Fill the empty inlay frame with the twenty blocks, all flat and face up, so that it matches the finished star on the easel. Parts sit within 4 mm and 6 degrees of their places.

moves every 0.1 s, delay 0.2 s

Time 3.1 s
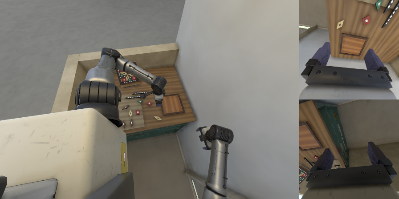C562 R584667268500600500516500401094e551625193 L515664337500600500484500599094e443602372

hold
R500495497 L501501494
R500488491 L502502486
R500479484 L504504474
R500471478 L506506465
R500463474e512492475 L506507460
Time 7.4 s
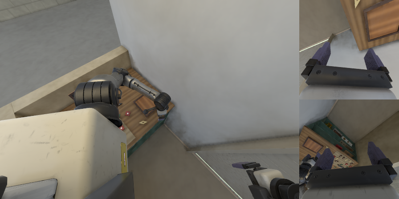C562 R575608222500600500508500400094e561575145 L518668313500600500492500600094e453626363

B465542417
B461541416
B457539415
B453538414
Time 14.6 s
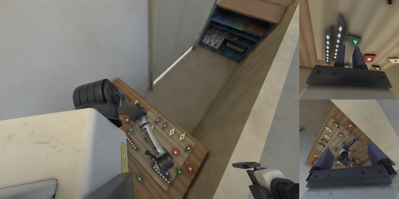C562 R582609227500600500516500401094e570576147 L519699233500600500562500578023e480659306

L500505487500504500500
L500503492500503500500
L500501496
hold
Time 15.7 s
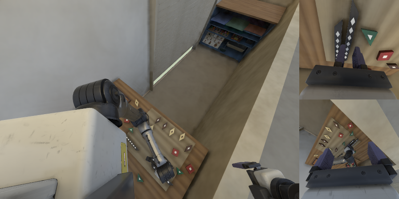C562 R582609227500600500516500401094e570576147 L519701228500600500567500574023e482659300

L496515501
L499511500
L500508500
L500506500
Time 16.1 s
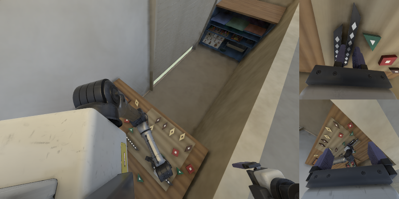C562 R582609227500600500516500401094e570576147 L518707228500600500567500574023e480660301

L500504500
L500503499
hold
L500501500
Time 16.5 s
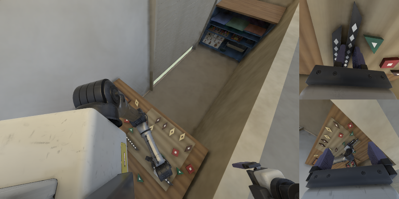C562 R582609227500600500516500401094e570576147 L518709228500600500567500574023e480660300

L500500501500499499477
hold
L499500500500500500500
hold
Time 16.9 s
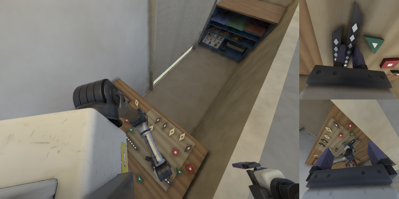C562 R582609227500600500516500401094e570576147 L518709228500600500566500575022e480660300

hold
hold
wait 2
L500493500
L499486501
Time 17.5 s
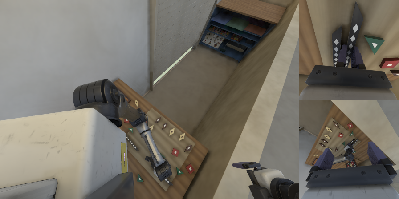C562 R582609227500600500516500401094e570576147 L518709228500600500566500575016e480660300

L495483506
L489484512
L480487520
L473489527e482495531
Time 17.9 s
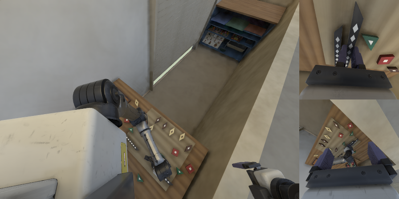C562 R582609227500600500516500401094e570576147 L514702232500600500566500575016e478660304

L466493534
L463498538500501500500
L461500539
L461500539
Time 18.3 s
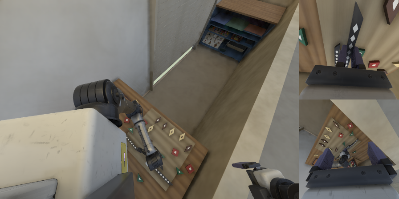C562 R582610227500600500516500401094e570576147 L500700247501600500567500574016e468657319

L461501539
L461501539
L461500540
L461500540
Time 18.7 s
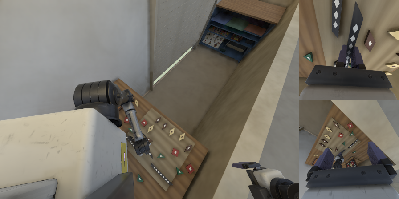C562 R582610227500600500516500401094e570576147 L483700264500600500567500574016e454648337

L461500539500501500500e478464539
L461500539
L462500539
L461500539
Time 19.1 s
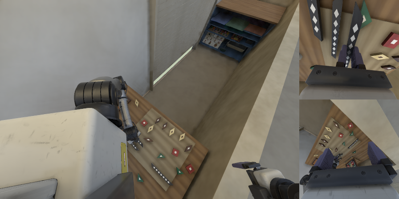C562 R582610227500600500516500401094e570576147 L468699279501600500568500574016e444632354

L461500539
L461500539500501501500
L461500539
L461500539
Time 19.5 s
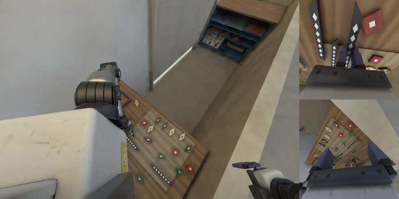C562 R582610227500600500516500401094e570576147 L451699295500600500568500573016e437614366

L461500539
L461500539
L462500539
L461500540
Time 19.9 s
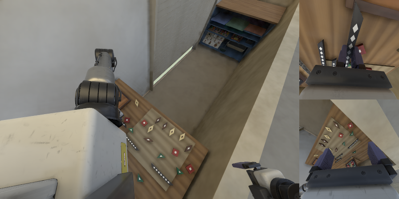C562 R582610227500600500516500401094e570576147 L434700312500600500568500573016e436598373

L461500540500501500500
L462500538
L466501535
L470502530
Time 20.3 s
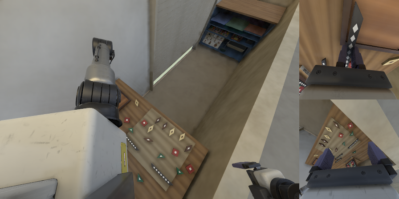C562 R582610227500600500516500401094e570576147 L416700331500600499569500572016e436588375

L476503524
L481503518
L488503512
L493502507
